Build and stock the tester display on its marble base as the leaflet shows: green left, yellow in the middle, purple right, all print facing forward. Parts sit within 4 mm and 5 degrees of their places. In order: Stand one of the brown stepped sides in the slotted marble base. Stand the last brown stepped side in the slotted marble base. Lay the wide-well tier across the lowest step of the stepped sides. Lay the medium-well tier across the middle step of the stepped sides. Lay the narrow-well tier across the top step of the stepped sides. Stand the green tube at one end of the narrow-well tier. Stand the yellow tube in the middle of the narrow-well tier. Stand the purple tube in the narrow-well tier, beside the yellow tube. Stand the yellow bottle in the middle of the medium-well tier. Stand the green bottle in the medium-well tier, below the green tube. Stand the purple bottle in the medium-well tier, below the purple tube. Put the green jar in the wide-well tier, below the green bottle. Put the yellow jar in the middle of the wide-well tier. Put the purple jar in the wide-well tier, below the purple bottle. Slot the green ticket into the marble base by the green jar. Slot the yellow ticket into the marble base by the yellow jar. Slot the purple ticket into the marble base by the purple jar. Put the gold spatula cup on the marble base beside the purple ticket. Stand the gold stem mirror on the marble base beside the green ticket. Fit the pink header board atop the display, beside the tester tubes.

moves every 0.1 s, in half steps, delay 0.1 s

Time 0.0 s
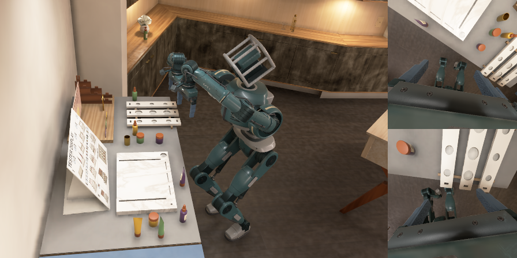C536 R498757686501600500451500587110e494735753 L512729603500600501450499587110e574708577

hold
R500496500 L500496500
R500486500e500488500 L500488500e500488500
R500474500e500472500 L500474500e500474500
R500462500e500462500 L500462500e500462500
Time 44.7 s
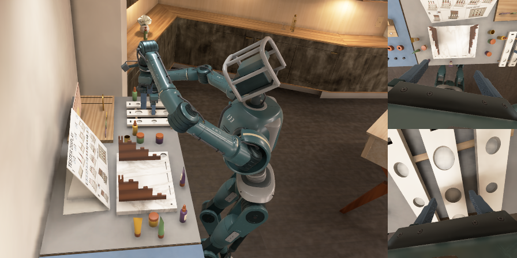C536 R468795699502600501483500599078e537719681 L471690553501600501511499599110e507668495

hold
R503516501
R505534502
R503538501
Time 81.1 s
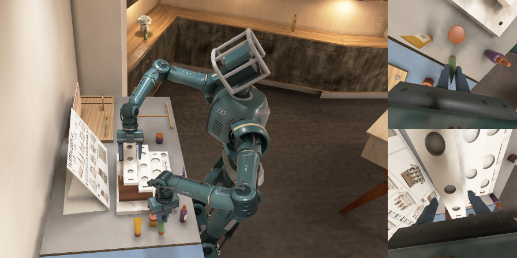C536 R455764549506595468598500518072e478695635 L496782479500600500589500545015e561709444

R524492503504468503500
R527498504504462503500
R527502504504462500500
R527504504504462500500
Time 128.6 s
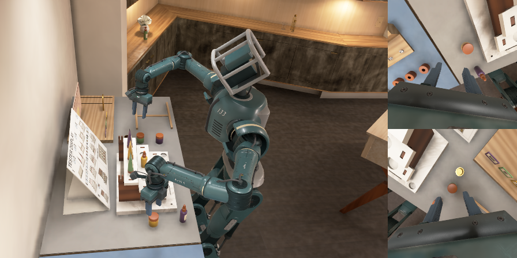C536 R454764635496599490411501545050e506707694 L487765479500600501554499584050e555704446

R480516607506466499500
R480518607505464497500
R480516607506464499500
R480518607506466499500
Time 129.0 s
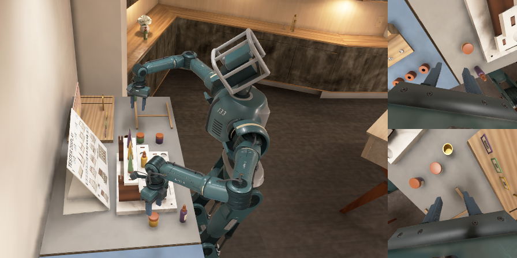C536 R450767658500600492402501521050e514708700 L487765479500600501554499584050e555704446

R479516605505466502500
R478516607505464502500
R480518607507464501500e504500500
R478518607507466501500e496496497
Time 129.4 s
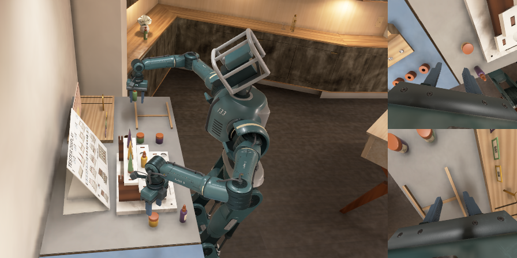C536 R446771681502600496400501495050e517710702 L487765479500600501554499584050e555704446

R477518606505466502500
R479522600505466502500
R483522582505472502500
R486518561504480503500
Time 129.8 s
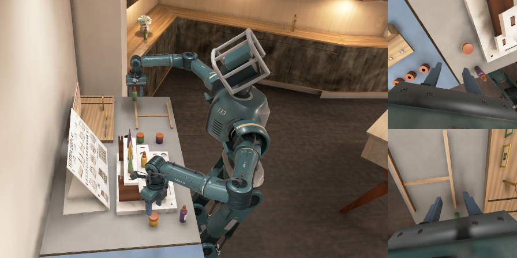C536 R442775703502600499404502471050e515710701 L487765479500600501554499584050e555704446

R491510531503490501500
hold
hold
R500500500501500502500
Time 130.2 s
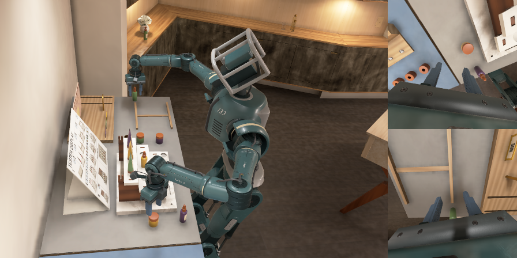C536 R440777709502600501406502465050e513711700 L487765479500600501554499584050e555704446

hold
hold
hold
B500497500
B500490500
